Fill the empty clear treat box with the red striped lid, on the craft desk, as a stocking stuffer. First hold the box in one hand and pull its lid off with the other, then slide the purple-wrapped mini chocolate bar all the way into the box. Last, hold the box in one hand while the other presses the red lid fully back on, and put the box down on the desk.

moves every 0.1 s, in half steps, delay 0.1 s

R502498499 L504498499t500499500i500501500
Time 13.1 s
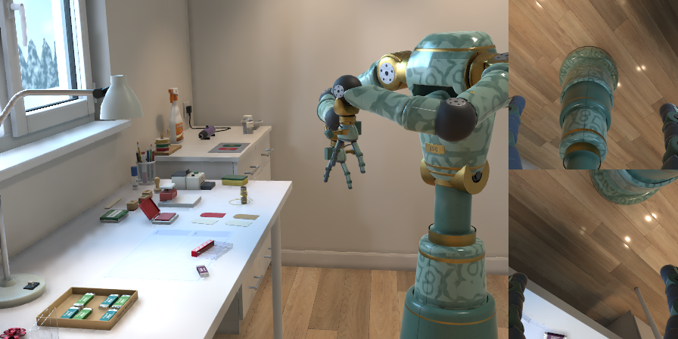C513 R552609668500600500556500417083t500451596i500549597e558562731 L549584603500600500444500583083t500550596i500451597e597553564

R484490504499514498500 L500490496509492496500t500490500i500512500e502490495
R458478513496534495500 L497478488525478492500t500488500e507482486
R436466517493550494500 L493466483536466488500t500489500i500511500e511488485
R423458518491560495500 L492460480542462485500t500492499i500510499
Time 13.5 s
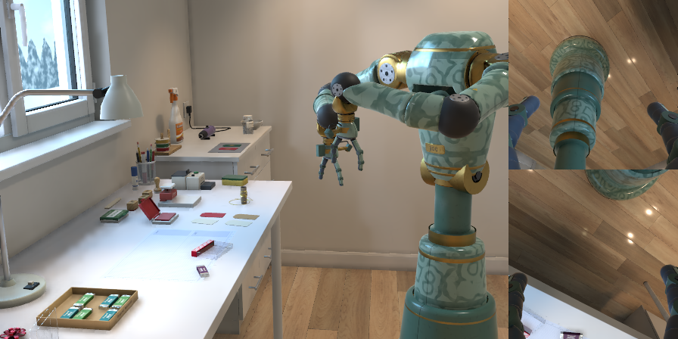C513 R546607670502600498541497409083t500450596i500549597e557558732 L549581602503599512436493576067t500540597i500461597e598551562

R418456520491566493500 L491458478545460484500t500494500i500511500
R416456523491566493500 L490458480547458483500t500495500i500511500
R418458522491566493500 L488460481546456481500t500495500i500505500
R420458521493566492500 L485462484544456480500t500494500i500505500
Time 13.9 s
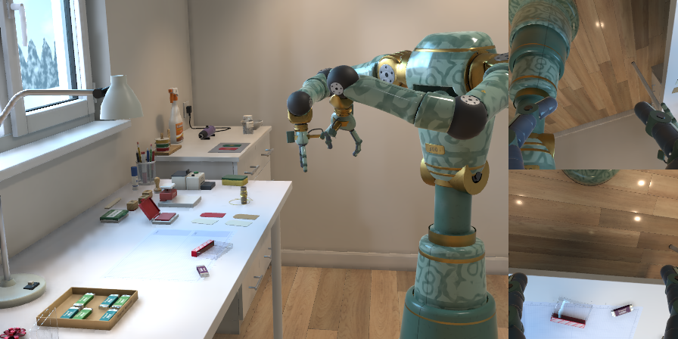C513 R528598673505599490494490401083t500450596i500549597e555548733 L546572598506589546415480548049t500532597i500473597e601551560

R422460521493566492500 L480462489542456481500t500493500i500504500
R426460521493564492500 L475462493541454479500t500503500
R428462520493564492500 L472464494540454477500t500494499i500516497
R429464518493566492500 L471466497540454477500t500496500i500501500
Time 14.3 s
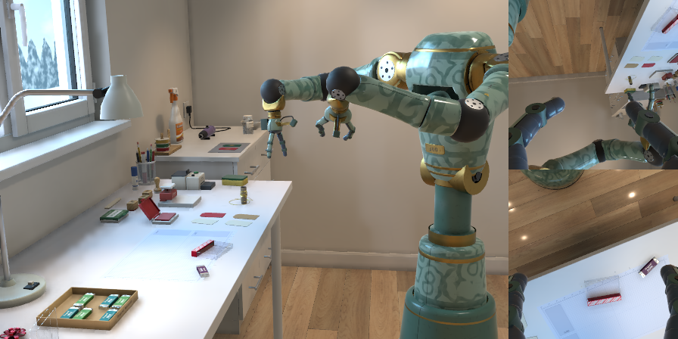C513 R510589677504598482448487416083t500450596i500549597e553551731 L540564596497570572402485511041t500528597i500477597e602553559

R431464517494566491500 L466466501540452475500t500488498i500513496
R433464516494566491500 L462466502539452474500t500498500i500494501
R435466515495564493500 L460468503537452474500
R437466515495564493500 L459470506536452472500
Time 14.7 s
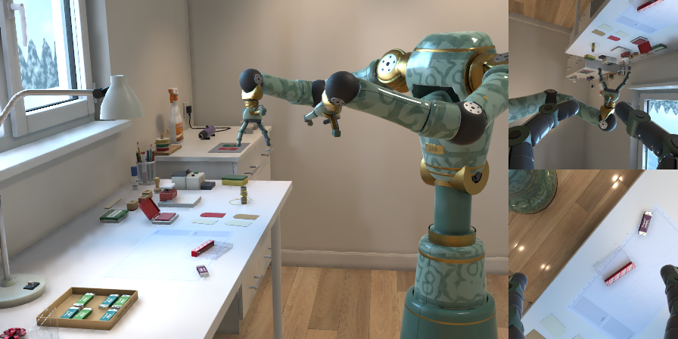C513 R492581681500597475411489457083t500450596i500549597e546556722 L530556597477546586405508470028t500521596i500482596e601555561

R437466515493564492500 L456468509536452472500
R437466515493564492500 L454468510536452472500
R439466514495564493500 L456468509536452472500
R439466514495564493500 L456468509536452472500
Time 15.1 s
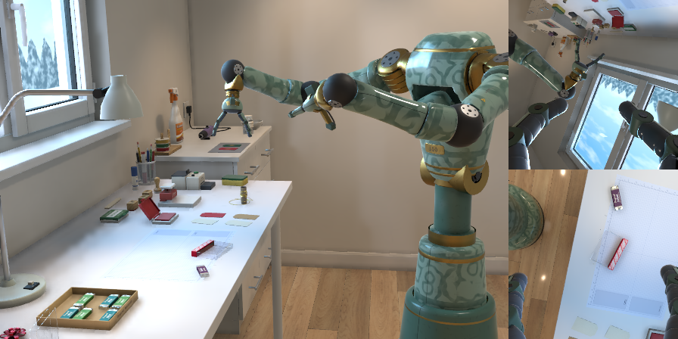C513 R478574684493596472400494504083t500450596i500549597e539554712 L520549598454529584425538446033t500522596i500478597e600556562

R442468512495562493500 L459470510535456473500
R446472511495556493500 L462472509533460474500
R464480508496538495500 L474480506523472482500
R488490503499516498500 L493490503510486494500
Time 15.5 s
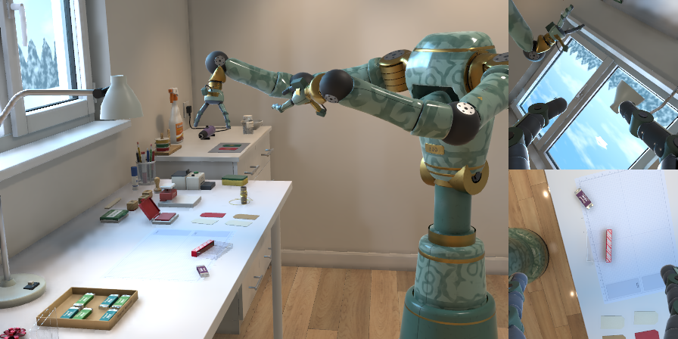C513 R466569686488595473409500541083t500450596i500549597e533546701 L510543600436521574450562439033t500522596i500478597e599554563

hold
L506498500500500500500
R506498500
hold
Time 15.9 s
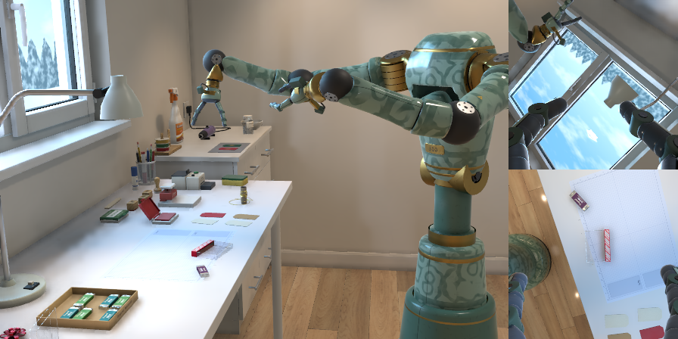C513 R466569686487595473410500543083t500450596i500549597e532545701 L510543600435520573452563439033t500522596i500478597e599554563

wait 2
R510496498 L506498500
R512496497
L506498500
R506498500
